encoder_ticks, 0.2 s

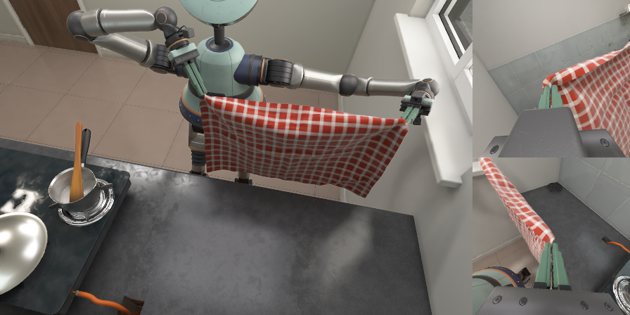R joints 142 40 -83 125 -67 64 49, 308 -2 433, 49 54 -68, 75 -66 1, 2. L joints 134 112 -92 69 146 -82 -80, 326 604 420, 86 -52 4, -48 -82 -33, 3. Torso joints 369. Camera 979 200 1014, -60 -8 -80, -16 99 3
3668,2503,1103,3469,1282,2779,2603,2,3575,3321,1003,2834,3706,1113,1140,3,369

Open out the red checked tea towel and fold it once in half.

3640,2519,1071,3507,1234,2750,2623,0,3558,3266,952,2744,3726,1055,1120,2,369
